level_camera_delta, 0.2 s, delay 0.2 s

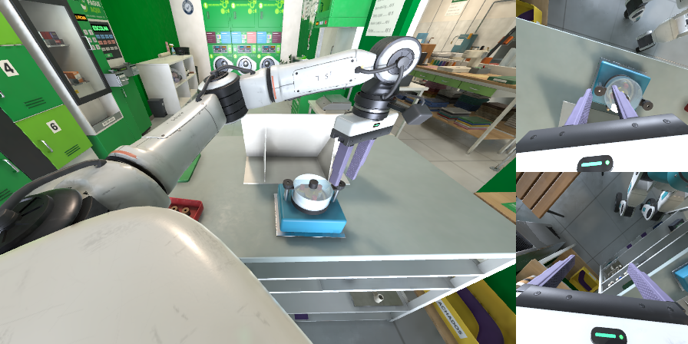R 466 187 -114, 0 100 0, -67 0 74, 128. L 224 293 343, 0 100 0, -91 0 -42, 48. Base. Head 48 39. Camera 1325, 0 63 78, 100 0 0

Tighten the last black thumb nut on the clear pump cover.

R500500500 L476439459500474500512 B500500500
